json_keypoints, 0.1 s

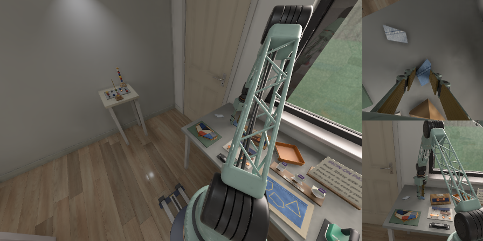R 403 -730 28, 0 0 -100, -51 -86 0, 49. Base. Camera 47 161 808, 59 -43 -68, -59 -80 0
{"arm": {"points": [402.6, -729.5, 148.0, 420.8, -700.1, 28.0, 385.1, -759.6, 28.1]}, "base": [0.0, 0.0, 0.000]}

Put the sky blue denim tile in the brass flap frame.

{"arm": {"points": [402.9, -729.2, 150.5, 420.9, -700.0, 30.5, 385.5, -758.9, 30.6]}, "base": [-0.1, 0.0, 0.000]}
